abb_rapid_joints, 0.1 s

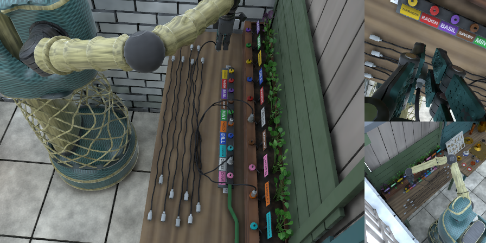R joints 120 26 64 97 117 77 59, 750 -22 252, -1 0 -100, 5 -100 0, 13. Torso joints 597. Base. Camera 649 -1117 1246, -3 57 -82, 100 6 0
MoveAbsJ [120.4,25.7,64.4,96.6,116.8,77.3,58.5], vmax, fine, tool0;
g_MoveTo 12.5;
Set_torso [597.5];
Set_base [0.0,0.0,0.0];

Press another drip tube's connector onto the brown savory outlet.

MoveAbsJ [120.3,27.2,62.6,93.3,122.2,79.9,66.5], vmax, fine, tool0;
g_MoveTo 0.0;
